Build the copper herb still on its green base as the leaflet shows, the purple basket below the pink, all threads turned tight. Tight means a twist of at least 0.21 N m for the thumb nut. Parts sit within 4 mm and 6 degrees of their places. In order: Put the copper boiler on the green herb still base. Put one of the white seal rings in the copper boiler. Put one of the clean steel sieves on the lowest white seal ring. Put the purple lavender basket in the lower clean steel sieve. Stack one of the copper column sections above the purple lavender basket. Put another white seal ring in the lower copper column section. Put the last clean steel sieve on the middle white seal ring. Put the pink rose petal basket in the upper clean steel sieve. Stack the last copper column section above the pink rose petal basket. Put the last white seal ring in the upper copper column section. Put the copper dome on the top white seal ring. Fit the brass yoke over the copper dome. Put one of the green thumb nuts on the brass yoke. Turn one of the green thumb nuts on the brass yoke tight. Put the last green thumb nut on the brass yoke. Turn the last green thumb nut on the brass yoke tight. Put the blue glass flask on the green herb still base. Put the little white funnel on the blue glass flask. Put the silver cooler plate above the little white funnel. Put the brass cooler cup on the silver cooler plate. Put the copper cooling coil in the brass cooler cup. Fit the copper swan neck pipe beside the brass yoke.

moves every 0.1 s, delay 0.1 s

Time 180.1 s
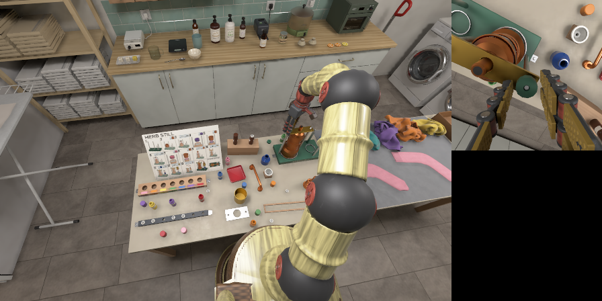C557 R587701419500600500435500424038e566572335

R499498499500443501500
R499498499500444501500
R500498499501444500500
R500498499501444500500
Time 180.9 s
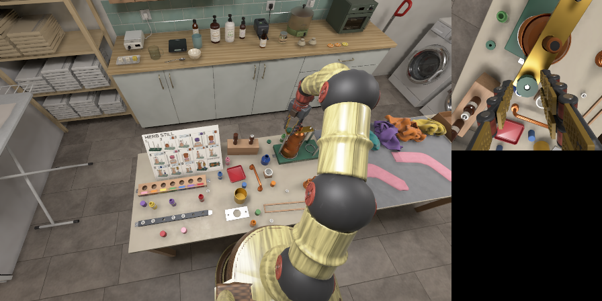C557 R587701419500600500577500436038e566572335

R500498499500485500500
hold
hold
hold
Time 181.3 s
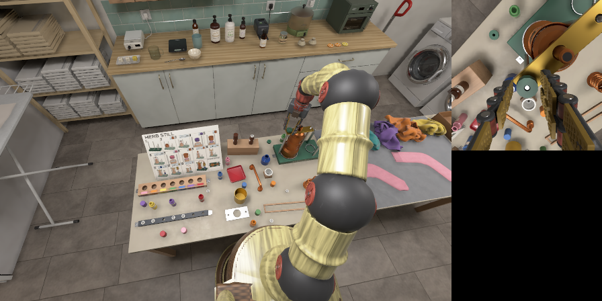C557 R587701419500600500585500447038e566572335

R499499498500500500478
hold
hold
hold
hold
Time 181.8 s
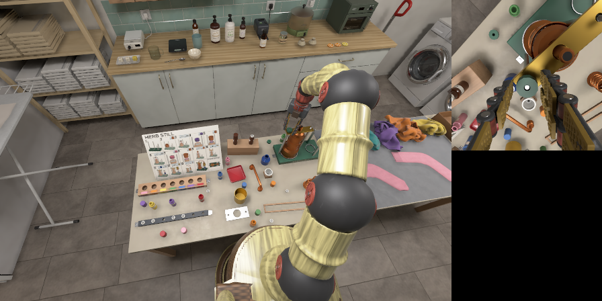C557 R587701419500600500585500447034e566572335

hold
hold
hold
hold
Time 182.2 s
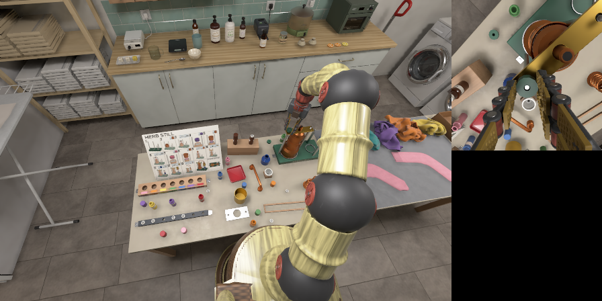C557 R587701419500600500585500447027e566572335

hold
R499498499501512500500
R499498499501534500500
R499498499500551500500
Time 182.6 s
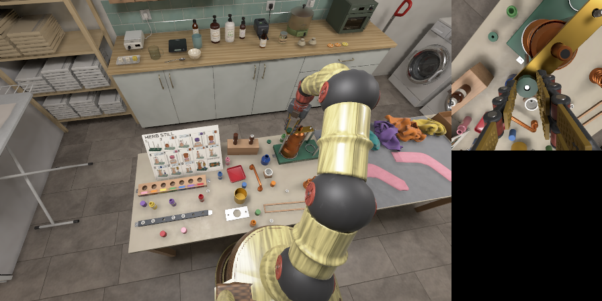C557 R587701419500600500572500430027e566572335

R500498499500557500500
R500498499500557500500
R500498499500557500500
R499498498500557499500
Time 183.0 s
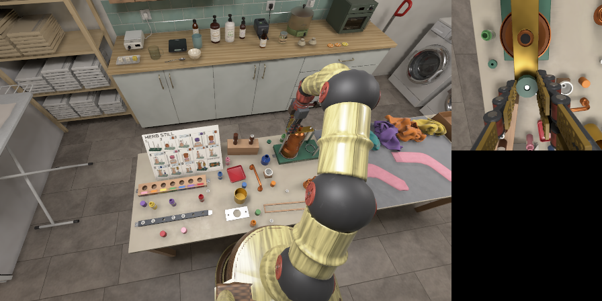C557 R587701419499600500498500400027e566572335

R499498498500557499500
R499498498500558500500
R499498498500558500500
R499498498500557500500
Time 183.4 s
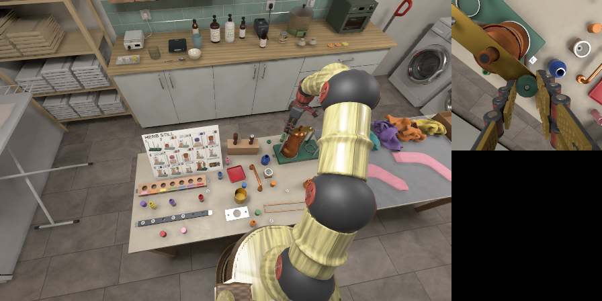C557 R587701419500600500425500434027e566572334

R499498498500557500500
R499498498500557500500
R499498498499557499500
R498498498499558499500
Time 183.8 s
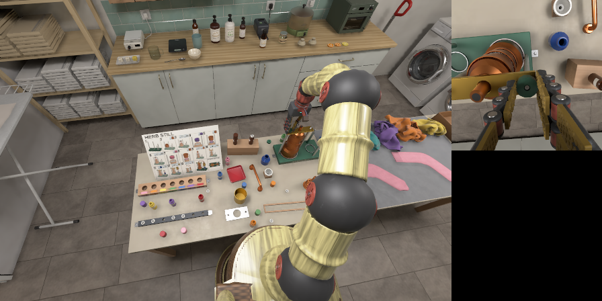C557 R587701419499600500400499509027e566572335

R498498498499558499500
R498498498500557499500
R498498498499557499500
R498498498499557500500
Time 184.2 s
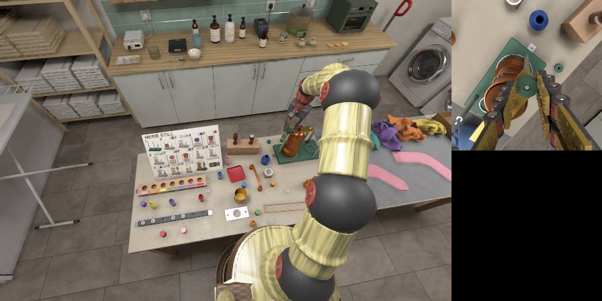C557 R587701419500600501439499579027e566572335

R498498498499557500500
R498498499499557500500
R497498499499558500500
R497498499499558500500
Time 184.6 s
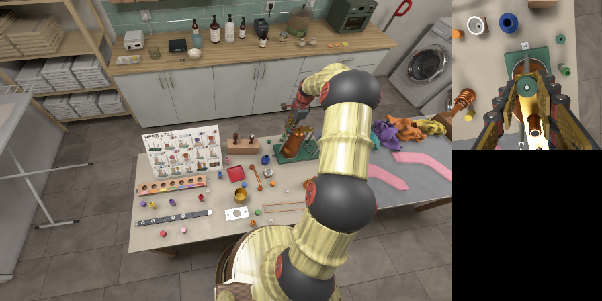C557 R587701419500600501517499599027e566572335

R498498499499557500500
R498498499499557500500
R498498500499557500500
R498498500499557500500
